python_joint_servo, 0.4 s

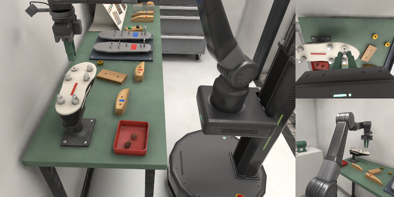R joints -19 41 43 0 95 -168, 659 143 206, 0 0 -100, 13 -99 0, 16. Torso joints 331. Base. Camera 389 794 595, 2 -76 -65, -100 -5 2
arm.servo_j([-0.339, 0.722, 0.755, 0.005, 1.662, -2.934])
arm.gripper.move(0.016)
torso.move(0.331)
base.move(0.000, 0.000, 0.000)

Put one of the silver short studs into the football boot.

arm.servo_j([-0.339, 0.729, 0.792, 0.005, 1.617, -2.934])
arm.gripper.move(0.000)
